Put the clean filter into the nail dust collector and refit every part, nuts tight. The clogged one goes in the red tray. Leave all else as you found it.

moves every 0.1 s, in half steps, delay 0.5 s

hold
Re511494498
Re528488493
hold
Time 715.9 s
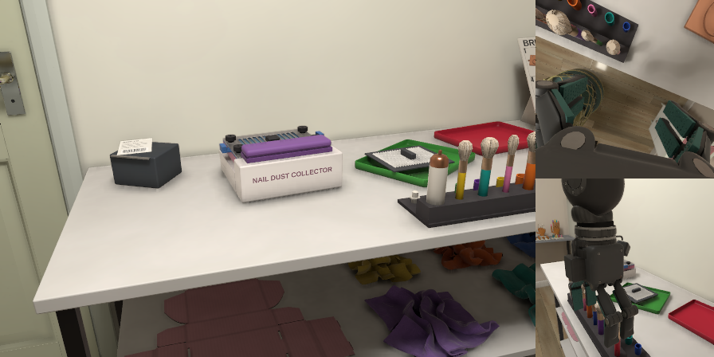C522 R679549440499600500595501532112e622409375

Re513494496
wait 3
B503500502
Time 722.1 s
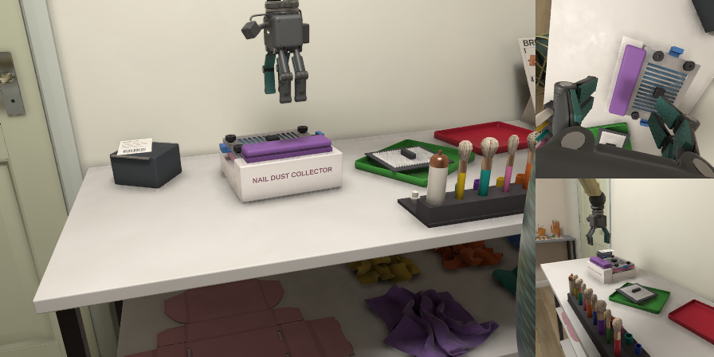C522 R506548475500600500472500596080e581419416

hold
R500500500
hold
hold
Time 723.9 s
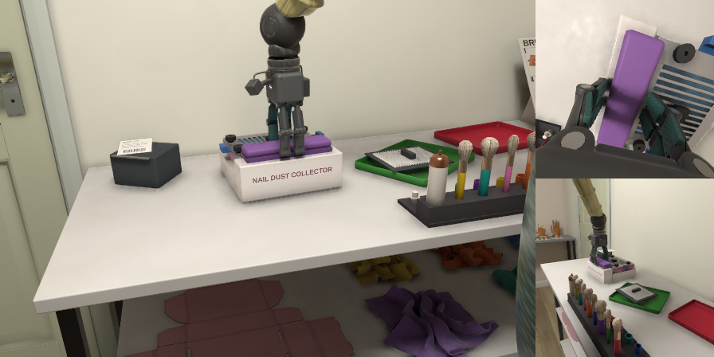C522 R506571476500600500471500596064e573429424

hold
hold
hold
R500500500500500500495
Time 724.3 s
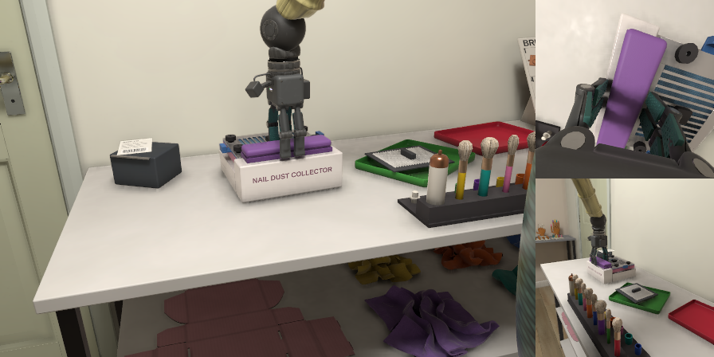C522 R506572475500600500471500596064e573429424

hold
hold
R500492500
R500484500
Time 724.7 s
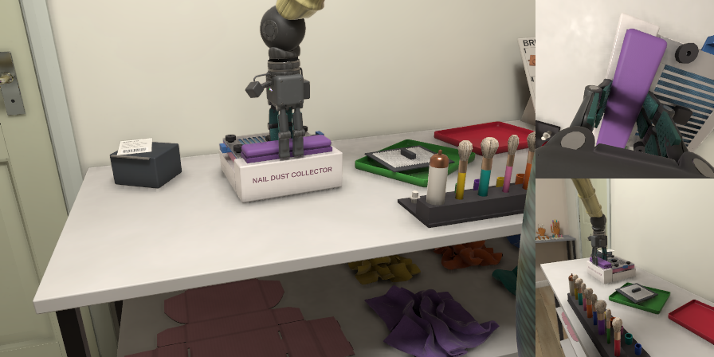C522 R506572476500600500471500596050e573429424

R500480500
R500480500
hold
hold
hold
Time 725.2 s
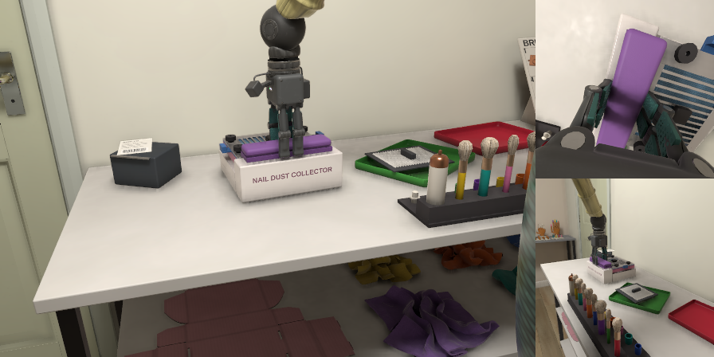C522 R506570476500600500471500596050e574428424

R500498500
hold
hold
hold
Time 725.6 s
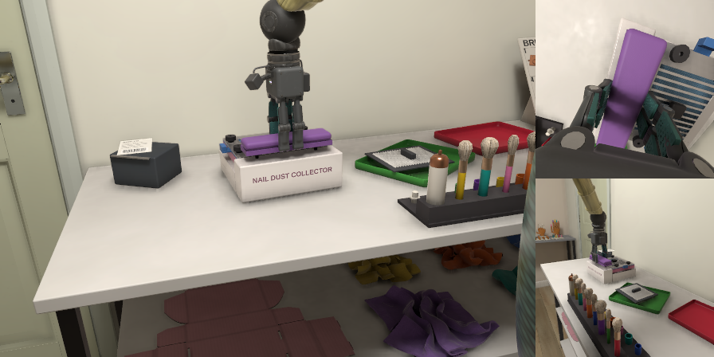C522 R506568476500600500471500596050e574427423

R498486498e499494492
R494474499500504500500e501490484
R480470498500520500500e495496485
R464476498498536500500e491504496
R448486497500548500500e488514510
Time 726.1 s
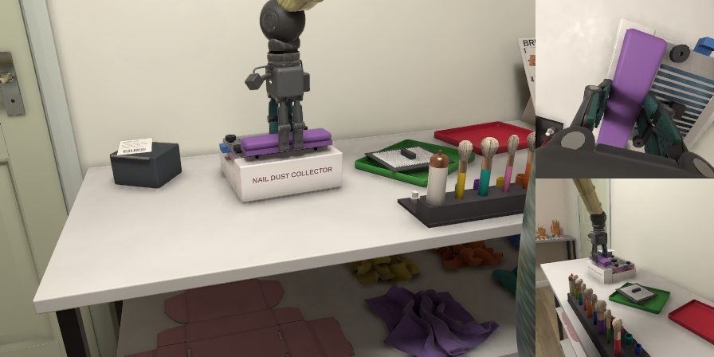C522 R506568476500600500471500596050e574427423

R441496498500556500500e484522520
R440500497500560502500e482526521
R438500497500560502500e484526523
R438500495500560500500e483530525
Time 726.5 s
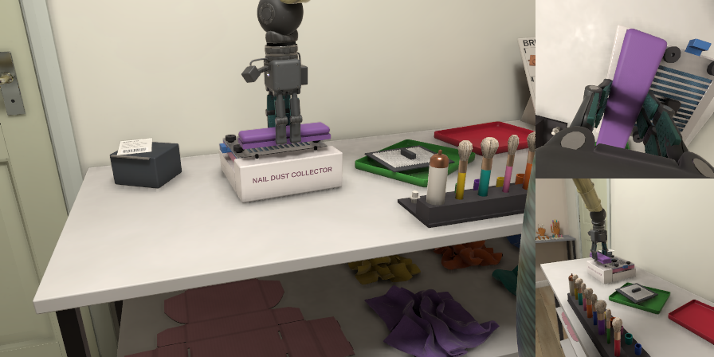C522 R502563475500600500485500599050e573426420

R438500497500560500500e483530525
R438500497500560502500e483532525
R440502497500560502500e481536527
R440508495500560500500e477540524
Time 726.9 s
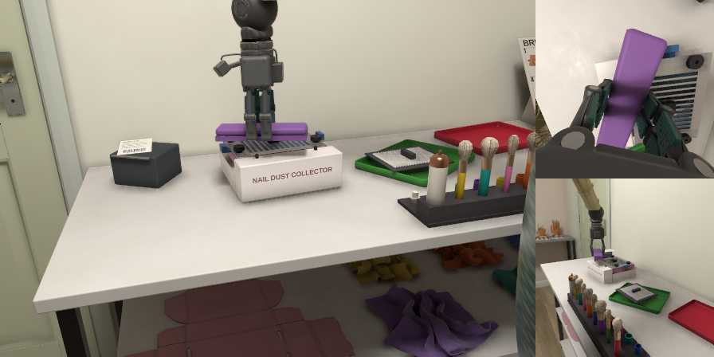C522 R490562475500600500524500597050e569432425

R440518497502560500500e469544517
R440532495502556502500e463550516
R446548496500552502500e466556522
R466566498500536502500e477560539
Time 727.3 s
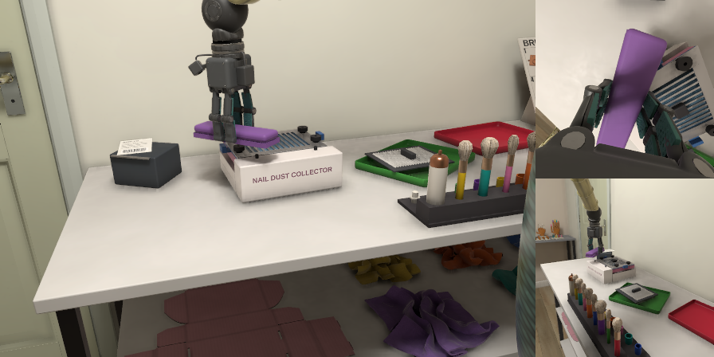C522 R477562474500600500565500576050e565439430

R484580499500518500500e485556538
R496582499e491554539
R498572498e494546533
R500552500502500502500e495532519
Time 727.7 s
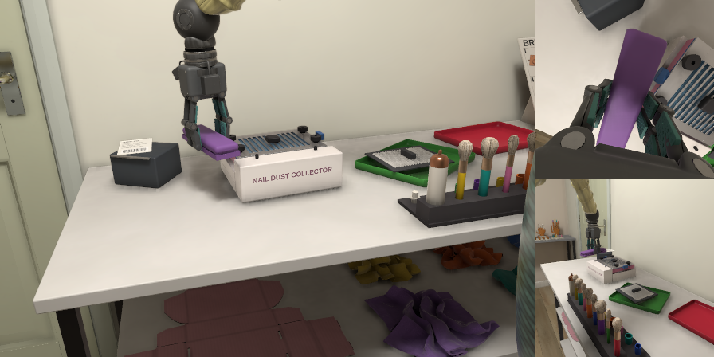C522 R462569474500600500593500537050e557451434

R502532500
R502520498
R500512498
R500506500
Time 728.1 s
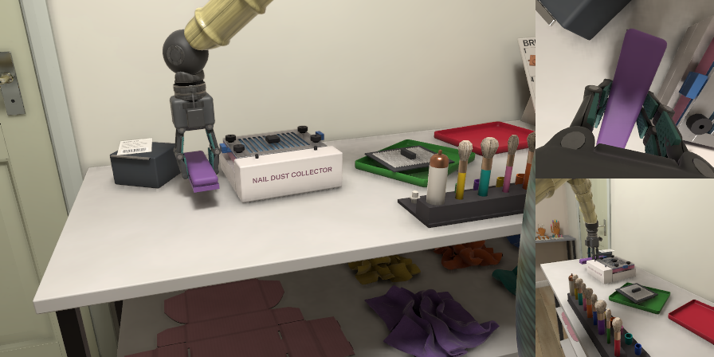C522 R460585474501600500596499529050e554463443

R500504500500500500500
hold
hold
R500500500
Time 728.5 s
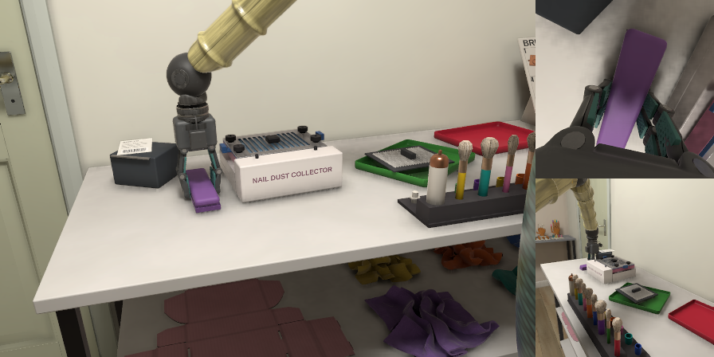C522 R460592473500600500596500529050e553466444

hold
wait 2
R500500500500500500510
hold
hold
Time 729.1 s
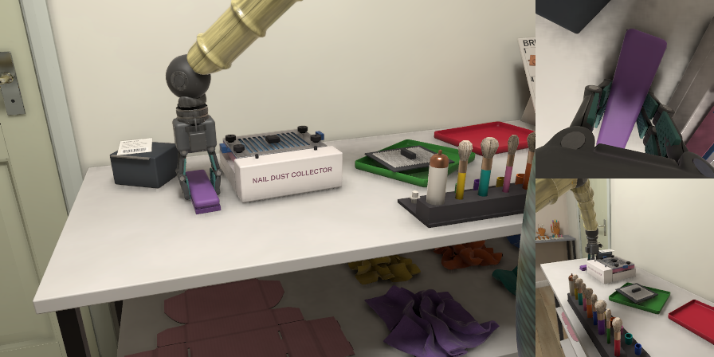C522 R460592474500600500596500529050e553466444

hold
R500496500
R500486500
R500468500
R500442500
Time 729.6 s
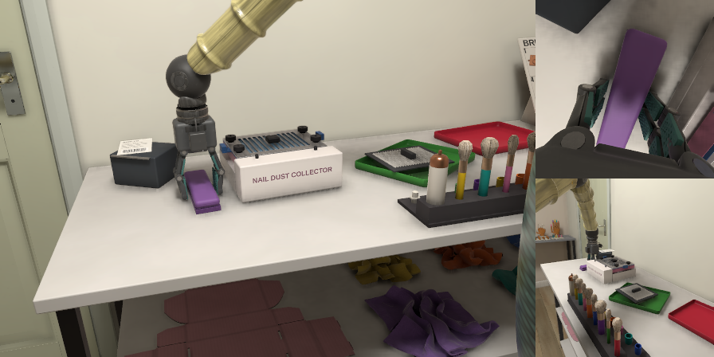C522 R460592474500600500596500529060e553466444

R500420498
R500408498
R506412501500506500500e528456493
R519432507500518500500e530458493
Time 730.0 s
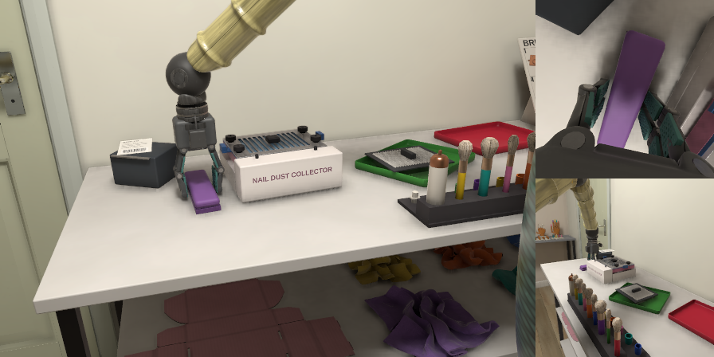C522 R460589474500600500596500529060e554464443

R538456515498536500482
R561478521498558500500
R578490528500574500500
R590496532500586500500
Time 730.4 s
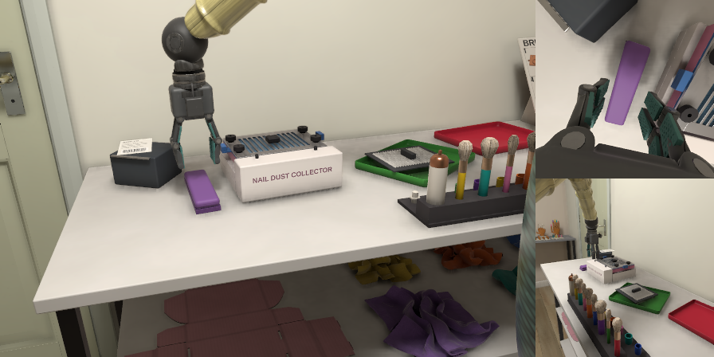C522 R460570474500600501596500527060e559454440

R596498533500590500500e527452472
R596498533500592500500e525458472
R598498534500592498500e520462469
R596498533500592498500e512468466
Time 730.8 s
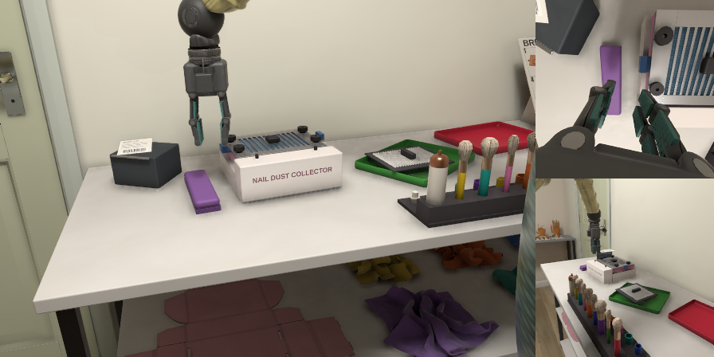C522 R473564478500600500599500486042e566443436

R596498533500590500500e508472467
R596500533500590500500e506476468
R592500533500586498500
R579502526500576498500
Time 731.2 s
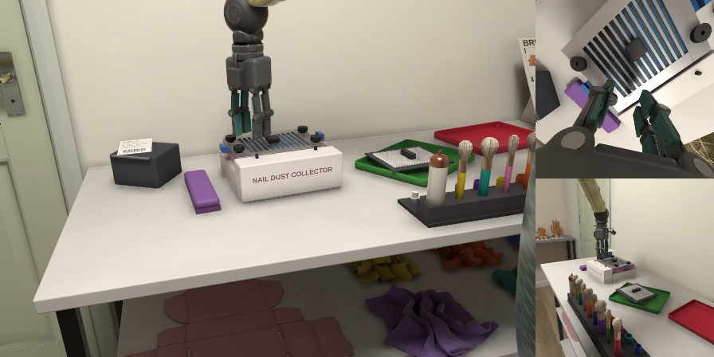C522 R494564485499600500567500425042e572433430

R557506520500558500500
R532512512500532500500
R515516505500514498500
hold
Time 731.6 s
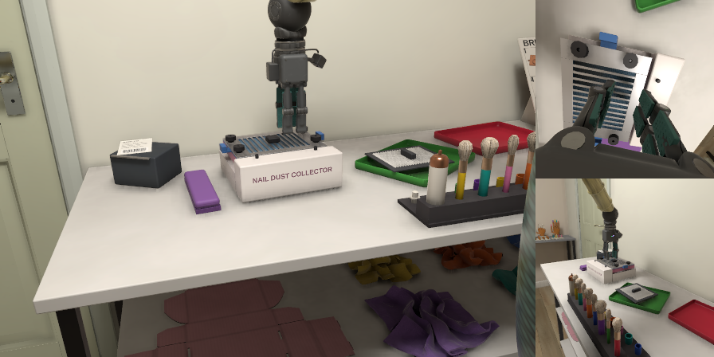C522 R515564493499600500504500400042e573428423

hold
R500498500
hold
hold
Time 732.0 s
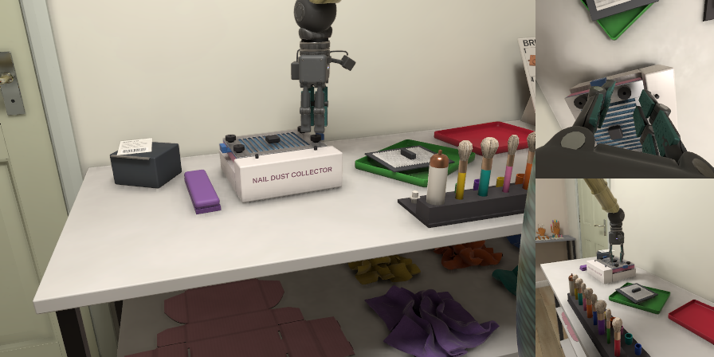C522 R524566496499600500474500403042e572428422

hold
hold
R500510500500500500490
R500520500
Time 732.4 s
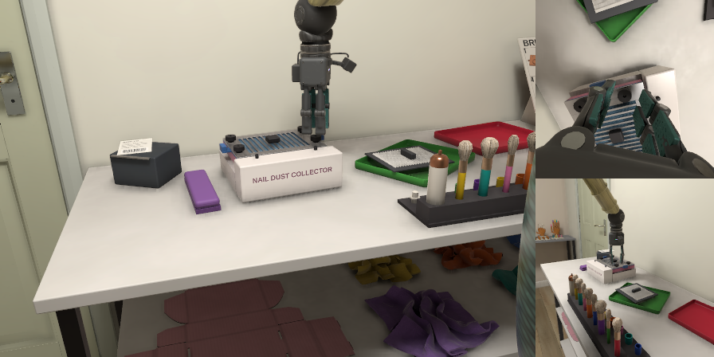C522 R524567496500600500474500403042e572428421

R500524500
R500520500
R500512500
hold
hold
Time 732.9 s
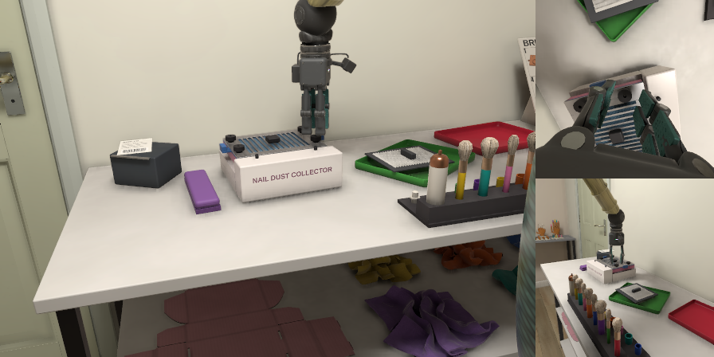C522 R524568496500600500474500403037e571429422

R500498500500500500482
hold
hold
hold
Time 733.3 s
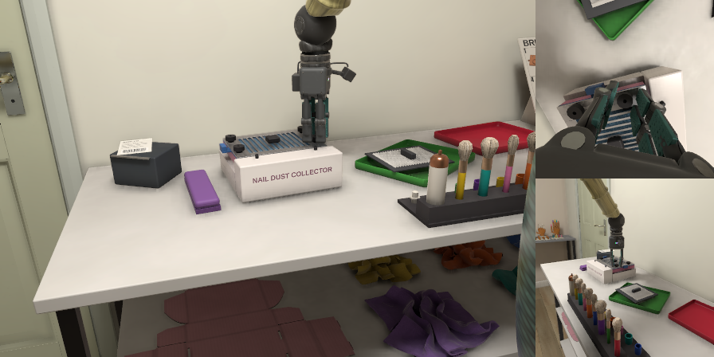C522 R524572496500600500474500403032e570430423

hold
R500500500500500500492
hold
hold
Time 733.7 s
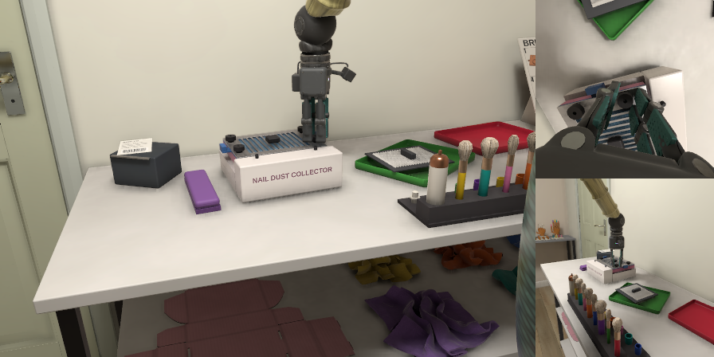C522 R524572496500600500475500403022e570430423

R500500500500468500500e524496523
R500500500500434500500
R502500500498412500500
R500500500498398500500
R500500498500392500500e566500563
R500500498498394500500
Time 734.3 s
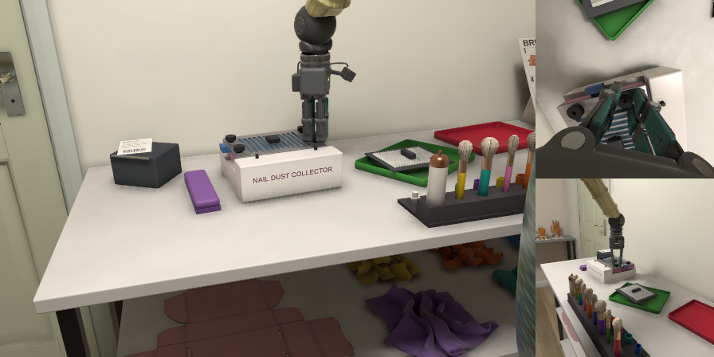C522 R524572496500600500490500400021e572430425

R500500500498394500500
R500500500498394500500
R500500500498394500500e566520565
R500502498498394500500
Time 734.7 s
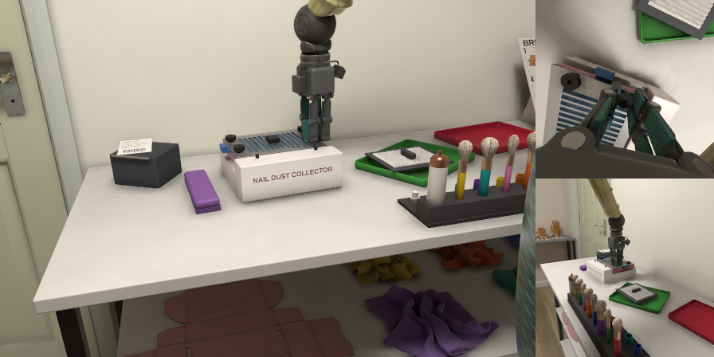C522 R524572496500600501554500416021e584429436

R500502498498394500500
R500502498498394500500e560536560
R498502498498394500500
R498502498498392500500e553542556
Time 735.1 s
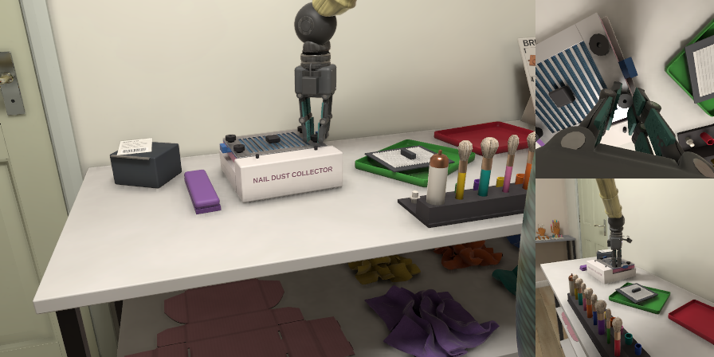C522 R524571496500600501598500482021e598432449

R498502498498392500500
R498502498498394500500e546546549
R498502498500394500500
R498502498500394500500e539548544
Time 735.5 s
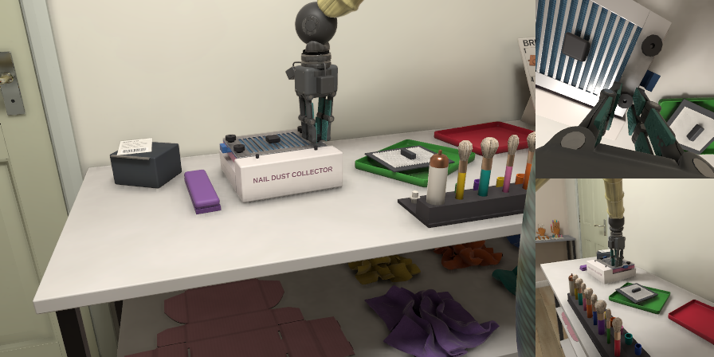C522 R524571496500600500581500559021e611438461

R498504498500394500500
R498504498500394500500e532548536
R499504496498392500500
R499504496498392500500
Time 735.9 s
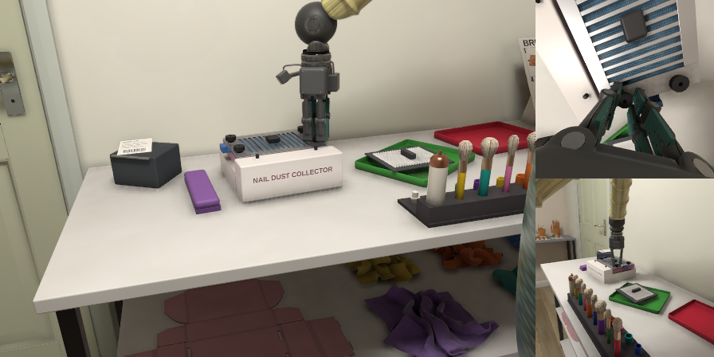C522 R524571496500600500501500600021e621447471

R499504496498394500500e524544527
R499504496498394500500
R499504496498394500500e520542524
R499504496498392500500
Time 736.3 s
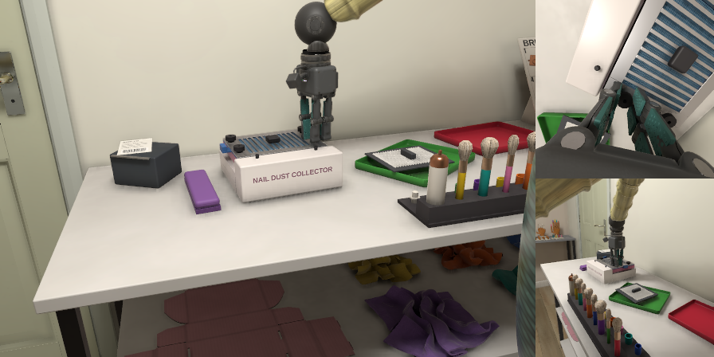C522 R524571496500600500435500576021e629457479

R499504496498392500500e517540521
R501504496498396500500
R501504496498408500500e510532514
R501504496498424500500
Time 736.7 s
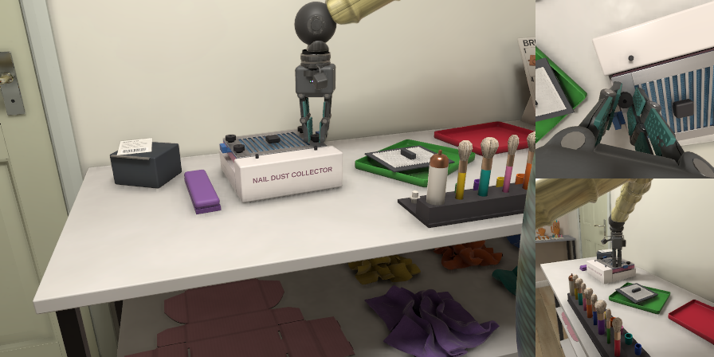C522 R524571496500600501400500505021e633466484

R501504496498456500500
hold
R501504496498498500500
hold
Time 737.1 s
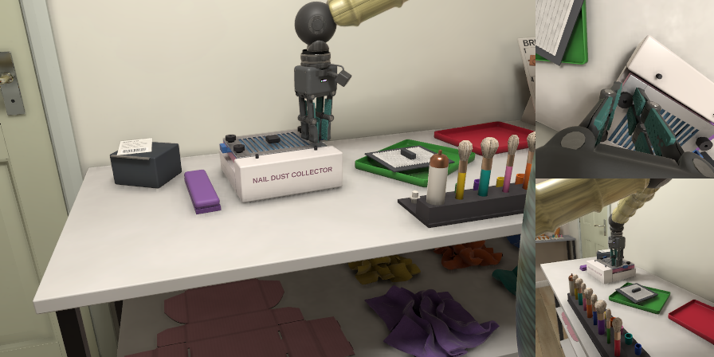C522 R524571496500600501425500434021e637473488

hold
R501504496500502500516
hold
hold
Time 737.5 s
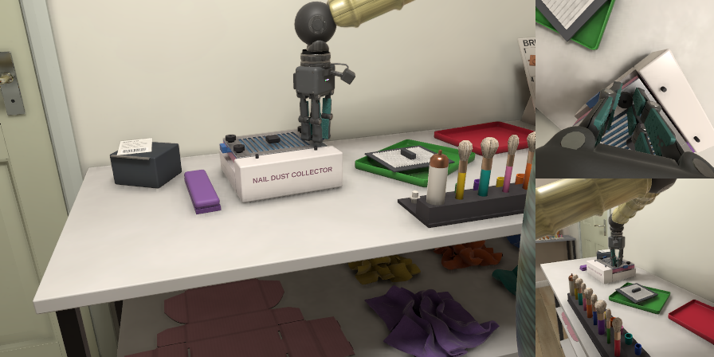C522 R524571496500600500440500420021e637475489

hold
R498500498498506500500
R500500498498532498500e496494497
R500498500500562498500
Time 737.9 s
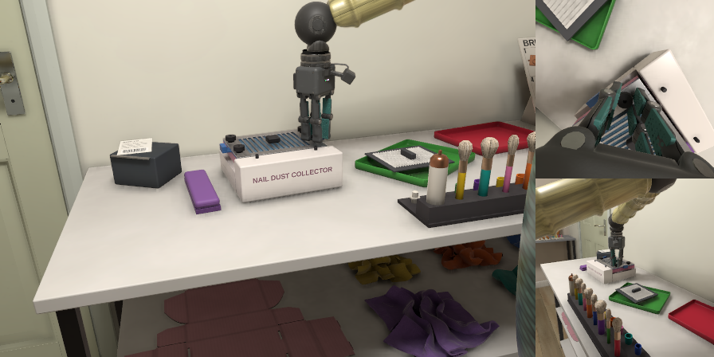C522 R524571496499600501439500420038e637475489

R498496500500586500500e490474488
R498496498500600500500
R502498498500606498500e487466483
R500498500502608498500
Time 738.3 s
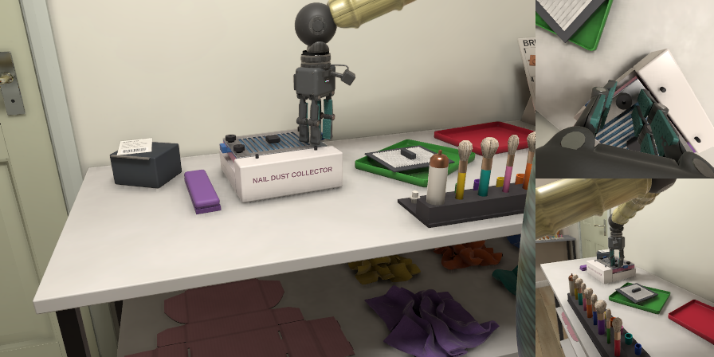C522 R524571496500600500431500427037e637474488

R500498500502608500500e483462481
R498496498500606500500
R500498500500606500500e478462476
R500498500500606500500
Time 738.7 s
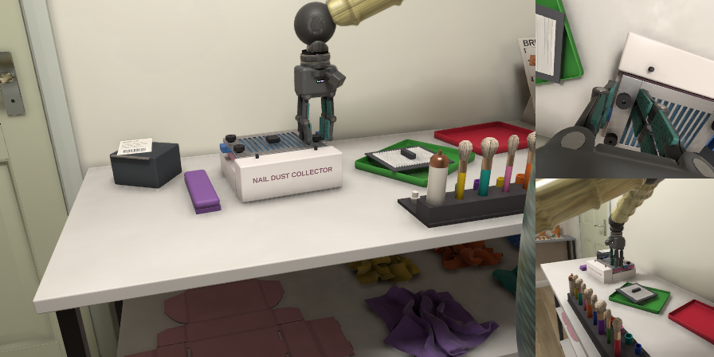C522 R524571496500600500400500491037e634468485

R500498500500608500500e475458471
R498496500500608500500
R500498500500606498500e466458465
R502500498500606498500
